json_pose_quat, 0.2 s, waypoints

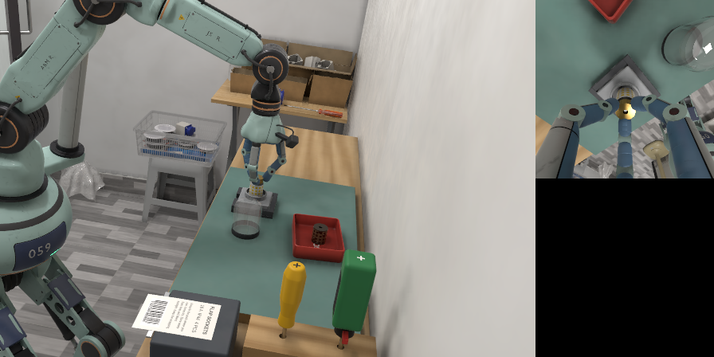R 469 239 100, 1 0 -100, -74 -67 -1, 19, tips 0 -17 146, 17 8 146, -16 9 147. Base. Camera 980 -694 606, -42 80 -43, 85 51 12
{"arm": {"position": [0.469, 0.239, 0.100], "rotation": [0.003, -0.914, 0.407, -0.006], "gripper": 0.019, "thumb": [0.000, -0.017, 0.146], "index": [0.017, 0.008, 0.146], "middle": [-0.016, 0.009, 0.147]}, "base": [0.000, 0.000, 0.000]}

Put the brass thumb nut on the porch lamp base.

{"arm": {"position": [0.468, 0.238, 0.099], "rotation": [0.001, -0.915, 0.402, -0.003], "gripper": 0.005, "thumb": [0.001, -0.007, 0.141], "index": [0.003, 0.002, 0.139], "middle": [-0.006, 0.001, 0.141]}, "base": [-0.001, 0.000, 0.000]}
